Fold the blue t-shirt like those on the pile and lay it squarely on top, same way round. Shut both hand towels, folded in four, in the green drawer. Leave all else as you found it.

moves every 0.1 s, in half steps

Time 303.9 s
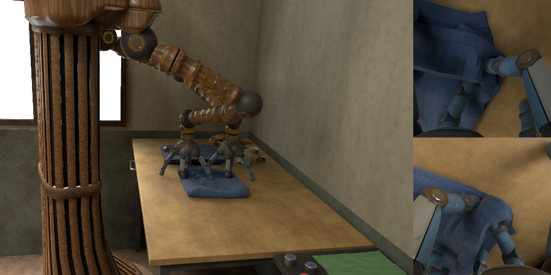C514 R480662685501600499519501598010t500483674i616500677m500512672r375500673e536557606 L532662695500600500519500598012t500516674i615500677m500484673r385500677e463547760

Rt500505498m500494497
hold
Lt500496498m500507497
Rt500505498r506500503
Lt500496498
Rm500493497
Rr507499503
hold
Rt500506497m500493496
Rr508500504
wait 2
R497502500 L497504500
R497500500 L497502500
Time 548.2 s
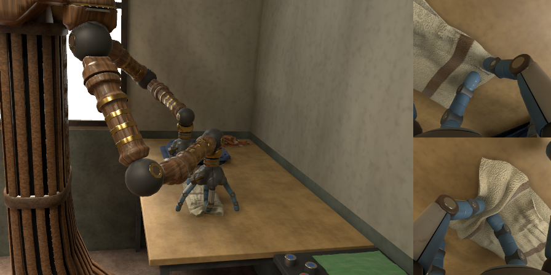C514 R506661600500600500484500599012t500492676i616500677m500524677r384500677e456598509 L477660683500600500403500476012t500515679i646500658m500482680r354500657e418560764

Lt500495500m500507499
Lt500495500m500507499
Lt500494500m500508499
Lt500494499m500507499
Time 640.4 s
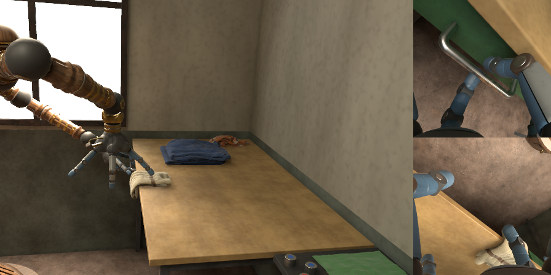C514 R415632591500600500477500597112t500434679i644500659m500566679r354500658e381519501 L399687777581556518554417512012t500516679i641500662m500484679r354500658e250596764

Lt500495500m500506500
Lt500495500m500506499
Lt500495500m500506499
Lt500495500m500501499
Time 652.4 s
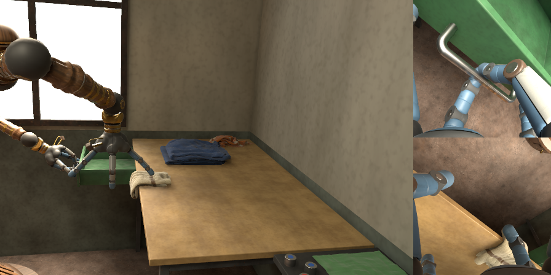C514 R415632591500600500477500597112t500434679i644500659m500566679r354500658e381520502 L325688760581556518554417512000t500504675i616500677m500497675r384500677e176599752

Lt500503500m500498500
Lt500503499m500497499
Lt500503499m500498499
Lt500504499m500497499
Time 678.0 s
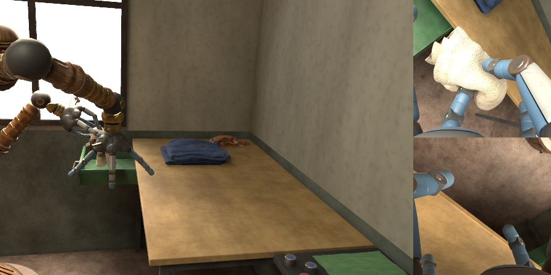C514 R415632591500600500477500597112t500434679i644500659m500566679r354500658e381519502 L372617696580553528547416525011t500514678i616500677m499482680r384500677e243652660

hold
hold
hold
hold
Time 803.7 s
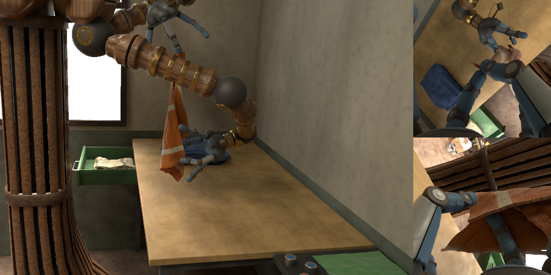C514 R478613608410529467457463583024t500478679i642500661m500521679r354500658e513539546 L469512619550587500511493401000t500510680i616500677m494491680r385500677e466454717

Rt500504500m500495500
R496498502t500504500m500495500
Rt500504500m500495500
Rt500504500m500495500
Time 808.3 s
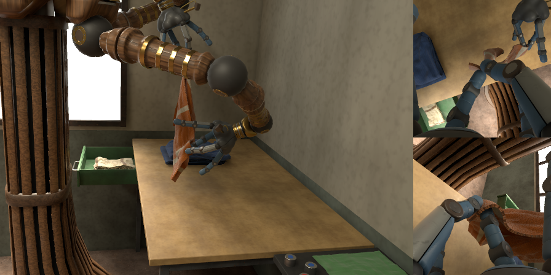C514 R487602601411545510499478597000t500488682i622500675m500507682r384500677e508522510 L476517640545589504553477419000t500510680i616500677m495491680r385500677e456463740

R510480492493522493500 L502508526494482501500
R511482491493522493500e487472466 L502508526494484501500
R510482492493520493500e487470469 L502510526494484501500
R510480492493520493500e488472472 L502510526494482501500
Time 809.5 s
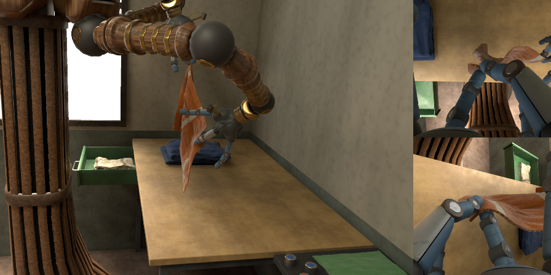C514 R496591596432562539542489590000t500488682i622500675m499506682r384500677e496501487 L480524656538592509581471449000t500510680i616500677m496491680r385500677e446470753

R510480492495522494500 L502510526494482501500
R510480492493520493500 L502510526496484502500e481510521
R505482493491520491500 L501514523496484502500
R505484493489520492500 L501520520494484501500
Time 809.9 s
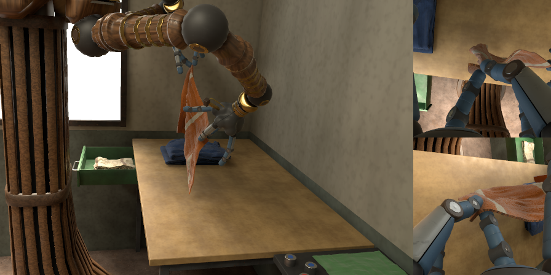C514 R499587594443568545555492583000t500488682i622500675m499506682r384500677e491492482 L481527661536593510587471461000t500510680i616500677m496491680r385500677e443472757

R505484493489518492500 L500524517493486503500
R503484495489518492500 L500524517493486503500
R505484493487520491500e485458494 L499524519493486503500
R505484493487520491500e484472491 L498524520495486504500
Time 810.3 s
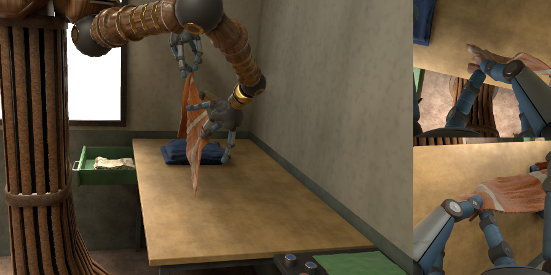C514 R501584593454576546567495574000t500488682i622500675m499506682r384500677e487481480 L481533665532594509592471472000t500510680i616500677m496490680r385500677e440478760

R502484494490518490500e485470494 L497524518495486504500
R503484492490518490500e483470493 L499524516494484501500
R505484493487520491500e485474494 L500524517494484501500
R503484495487520491500e489468502 L499524519493486503500
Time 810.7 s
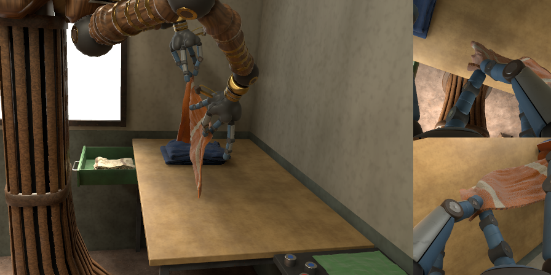C514 R502582591465582545575496566000t500488682i622500675m499506682r384500677e482474478 L482538668530595509594472483000t500510680i616500677m496490680r385500677e438482763

R505484493487518491500e489466502 L499524519493486503500
R503486495489518492500e490476500 L499524519495486504500
R503486495489518492500e490480500 L500524517495486504500
R505484493487518491500e492482501 L500524517494486501500
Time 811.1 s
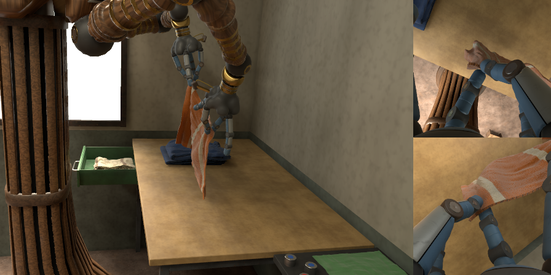C514 R504579590478589540585497553000t500488682i622500675m499506682r384500677e479467478 L482544673526596507597475496000t500510680i616500677m496490680r385500677e435487766

R501484496488516489500e493482503 L497526515496488502500
R498486499488512489500e500484507 L495526511498490503500
R497488498487510491500e505488511 L494528508498490503500
R497488498485510490500e506494509 L495530511497490505500
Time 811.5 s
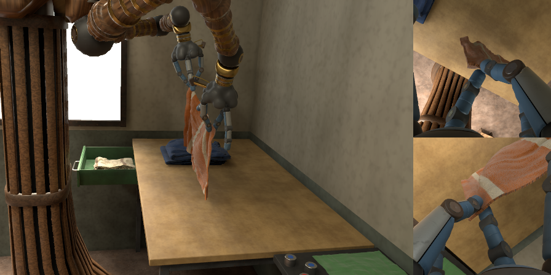C514 R505576588488594533589495545000t500488682i622500675m499505682r384500677e478463479 L482550675523597507597477505000t500510680i616500677m496490680r385500677e433492768

R498486499485510490500e508496510 L496528512495492504500
R496486499487512491500e509498511 L495528511496492502500
R496486499487512491500e512502511 L493528510498492503500
R497488498485510490500e515506510 L493528510498492503500
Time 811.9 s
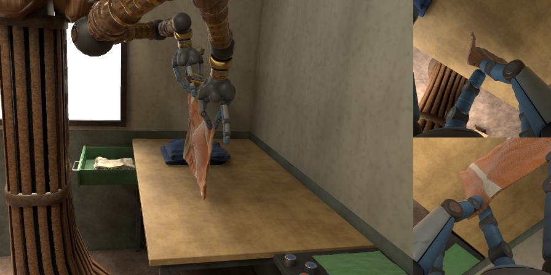C514 R506574588497597525592493538000t500488682i622500675m499505682r384500677e479462480 L481556677520598506597480511000t500510680i616500677m496490680r385500677e430497770

R498488499485510490500e518510510 L496528509498490503500
R497488498487510491500e518514510 L496528509498490503500
R497488498487510491500e521516512 L496528509498492503500
R498488499485510490500e526518516 L495528511498492503500
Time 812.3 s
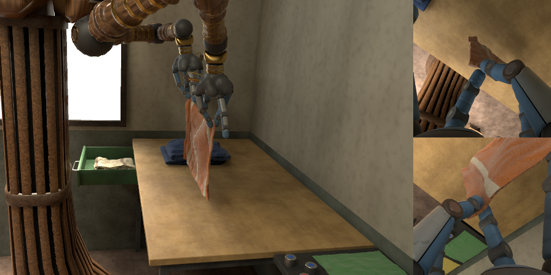C514 R506571587507599513594489531000t500488682i622500675m499505682r384500677e482464482 L481564680516599505597483519000t500510680i616500677m497490680r385500677e428502771

R496488499485510490500e527520517 L495530511497490505500
R496488499487510491500e526522518 L496528509498492503500
R498492499492508494500e518514513 L497516505499496502500
hold
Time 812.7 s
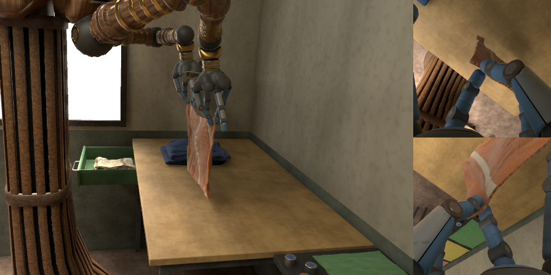C514 R506569586514599504596486525000t500488682i622500675m499505682r384500677e486467485 L480569681513599504596486525000t500510680i616500677m497490680r385500677e426506772

hold
hold
hold
L497498500
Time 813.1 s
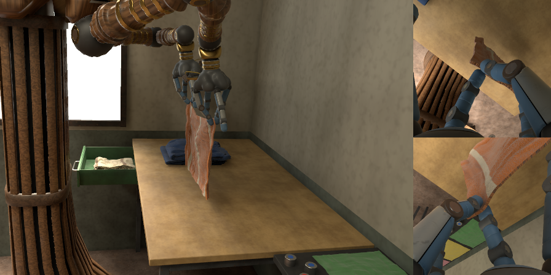C514 R506569586514599504596486525000t500488682i622500675m498505682r384500677e486467485 L480569681513599504596486525000t500510680i616500677m497490680r385500677e426506772

hold
hold
hold
hold
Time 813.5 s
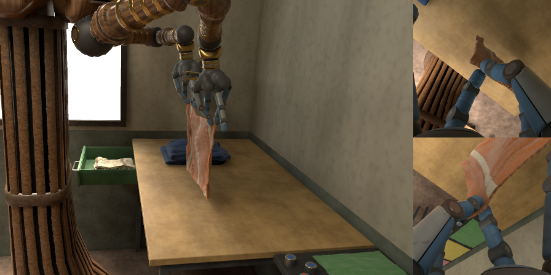C514 R506569586514599504596486525000t500488682i622500675m498505682r384500677e486467485 L480569681513599504596486525000t500510680i616500677m497490680r385500677e426506772

hold
hold
hold
hold
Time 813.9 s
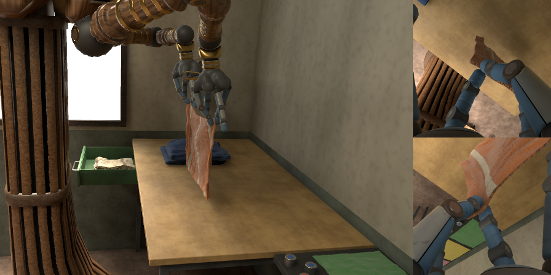C514 R506569586514599504596486525000t500488682i622500675m498505682r384500677e486467485 L480569681513599504596486525000t500510680i616500677m497490680r385500677e426506772

hold
hold
hold
hold
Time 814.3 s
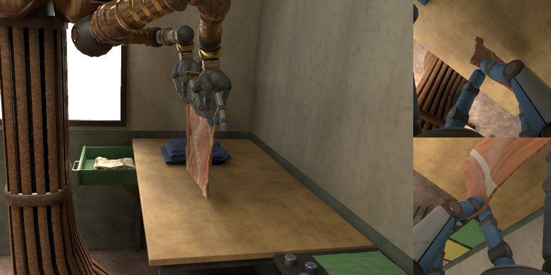C514 R506569586514599504596486525000t500488682i622500675m498505682r384500677e486467485 L480569681513599504596486525000t500510680i616500677m497490680r385500677e426506772

R486506495 L487506498
R476512493 L476512496
R471514492 L472514495498498499500
R472514491 L472516495
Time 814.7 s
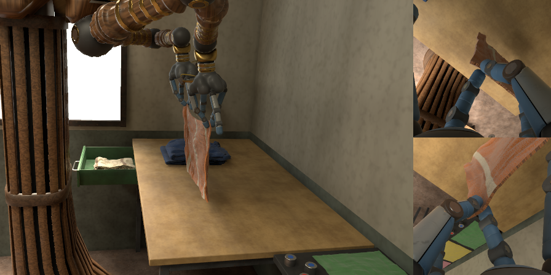C514 R503572585514599504596486525000t500488682i622500675m498505682r384500677e485469484 L477572681514599504596486525000t500510680i616500677m497490680r385500677e425508773

R474516492 L473518496500500500500
R479518492 L476518496
R479520492 L480520498
R480520493 L481520499
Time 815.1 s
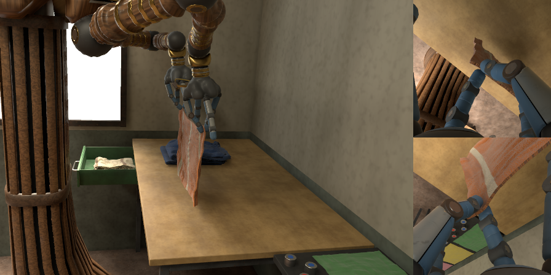C514 R498576583514599504596486525000t500488682i622500675m498505682r384500677e485471482 L472576680514599504596486525000t500510680i616500677m497490680r385500677e423511774

R482522495e506508502 L481522496
R483522496e508510503 L482522497
R488522496 L487522498
R491524496499500502500 L490524500
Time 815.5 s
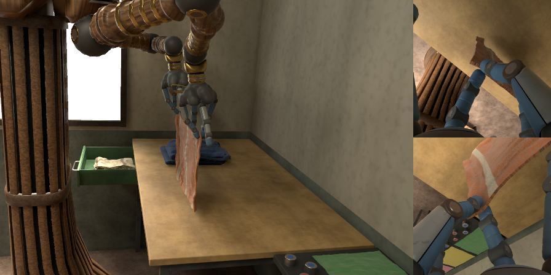C514 R495582582513599504596486525000t500488682i622500675m498505682r384500677e486474482 L469582679514599504596486525000t500510680i616500677m497490680r385500677e422514774

R492526497 L493526500499498502500
R496526499 L497528500498498503500
R502528501499498504500 L504528501498500506500
R509530501497500508500 L510530502499500509500
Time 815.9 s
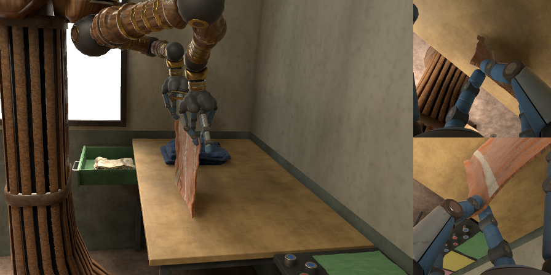C514 R495588582510599503596489526000t500488682i622500675m498505682r384500677e489479483 L469588680510599503596490526000t500510680i616500677m497490680r385500677e421518774

R517530504498500510500 L517530504498500510500
R520530507498500510500e522518520 L520530507496500509500e506510495
R523530506496500509500 L523528506497500508500
R523526506496500509500 L521526508497500508500
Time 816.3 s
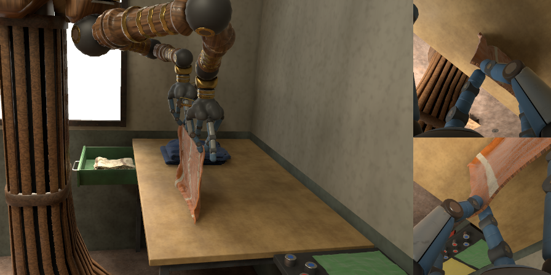C514 R499595583503600501596496526000t500488682i622500675m498505682r384500677e493484487 L473595681503600501596497526000t500510680i616500677m497490680r385500677e423521773

R523524506499500509500 L523524509497500508500
R524524507498500506500 L526524508498500506500
R527524507498500506500 L528524505498500506500
R529522508497500508500 L530522506498500506500
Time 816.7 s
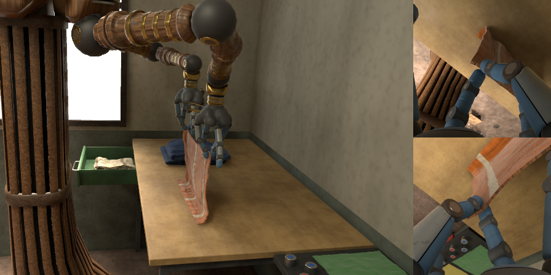C514 R505601585496600499596504526000t500488682i622500675m498505682r384500677e497489490 L480601682496600498596504526000t500510680i616500677m497490680r385500677e425524771

R531522507497500508500 L530522509500500507500
R530524509498500506500 L530522509499500509500
R530524509500500507500e517522521 L529524508497500508500
R529522508500500507500e517522524 L527524507498500506500
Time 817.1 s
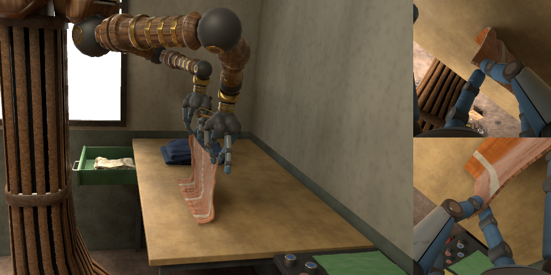C514 R513607587490599497596510526000t500488682i622500675m498505682r384500677e500494494 L487607684490599497596511526000t500510680i616500677m497490681r385500677e429526768

R529522508498500506500e519522528 L527524507499500504500
R529524508498500506500 L529522508498500506500
R526524508498500506500 L528524509498500506500
R527524507497500505500 L528524509499500504500
